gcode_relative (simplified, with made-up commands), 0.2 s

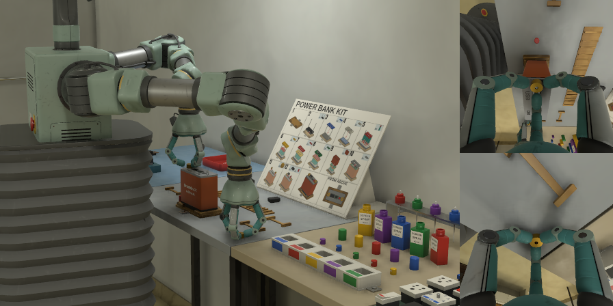R 391 -233 1, 0 0 -100, 39 -92 0, 14, tips 0 -16 132, 13 7 131, -13 7 131. L 359 88 116, 0 0 -100, 74 68 0, 26, tips 0 21 133, 18 -10 132, -19 -10 132. Base. Camera -219 -1910 577, 32 92 -20, 94 -33 -1

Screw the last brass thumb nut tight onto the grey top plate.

T1 G91 G1 X0.0 Y0.0 Z0.0 A0.0 B0.0 C0.0 S0.0
T2 G91 G1 X0.3 Y0.0 Z-0.3 A0.0 B0.0 C25.7 S26.2
T2 M100 (thumb) 0.0 -1.0 0.0
